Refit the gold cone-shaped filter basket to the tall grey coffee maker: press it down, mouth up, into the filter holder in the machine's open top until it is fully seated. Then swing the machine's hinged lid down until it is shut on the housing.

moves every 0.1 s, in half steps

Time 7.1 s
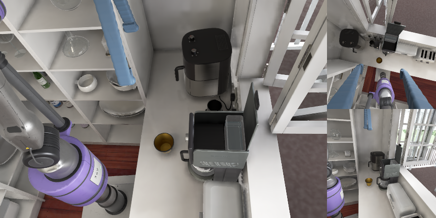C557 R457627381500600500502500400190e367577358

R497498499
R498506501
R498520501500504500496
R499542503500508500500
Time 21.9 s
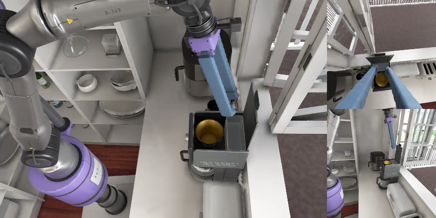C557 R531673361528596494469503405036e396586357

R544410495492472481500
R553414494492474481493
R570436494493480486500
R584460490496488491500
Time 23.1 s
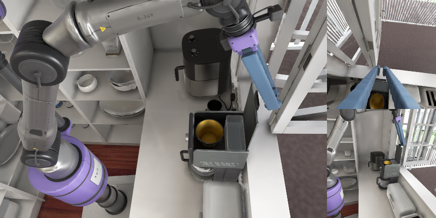C557 R563666358542591496491500400014e413595356

hold
hold
R482496502
R466494503
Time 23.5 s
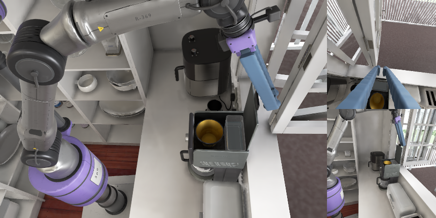C557 R561666358542591496491500400014e412594356

R448490505
R437490506
R423496507
R413502509
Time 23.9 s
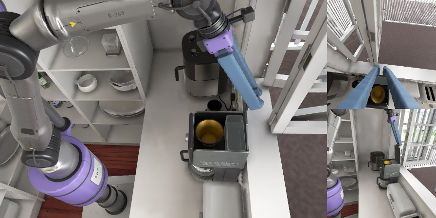C557 R550666359543590496491500400014e398586356

R404512510
R401524510
R407538508
R413550506
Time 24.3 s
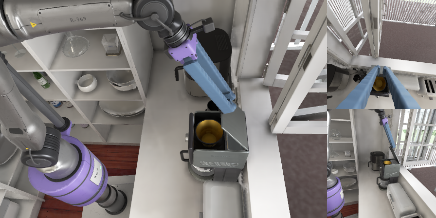C557 R528673361544590496491500400014e376579355

R421562507
R428570507
R438576507
R447582506
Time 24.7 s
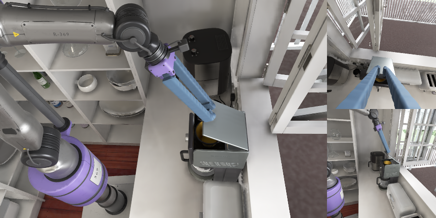C557 R515686363544590496491500400014e362576354

R456588505
R463590502
R475584502
R484574501
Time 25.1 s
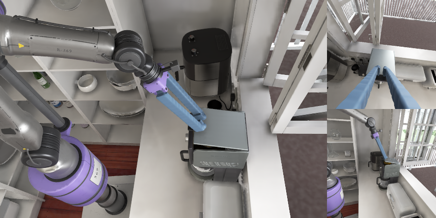C557 R507708363543590496490500400014e360576354

R491558501
R494544502
R496530501
R497520499
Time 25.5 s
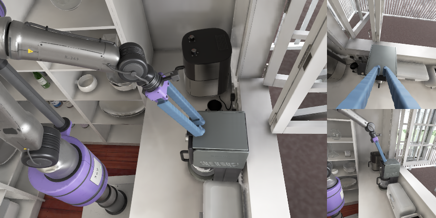C557 R506716363543590496490500400014e363576354

hold
hold
R498490501
R496474501500500500516
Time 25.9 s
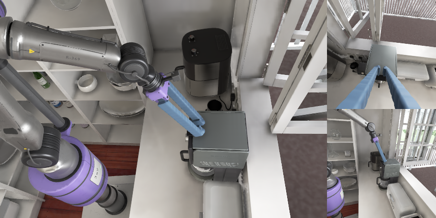C557 R506716364542591496490500400014e364576354

R488450500500500500500
R477432501500500500540
R459422503500500500540
R441422505500500500540
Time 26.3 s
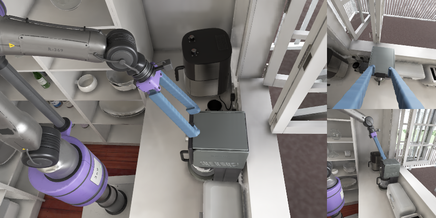C557 R500702364543590496491500400076e355575353

R438428507500500500536
R446440505501500502534
R463458502
R478472503499500503500
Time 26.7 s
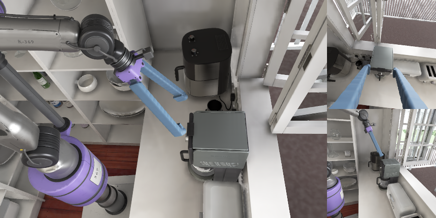C557 R489691365543590496491500400119e340575351

R488484503
R494494502
hold
hold
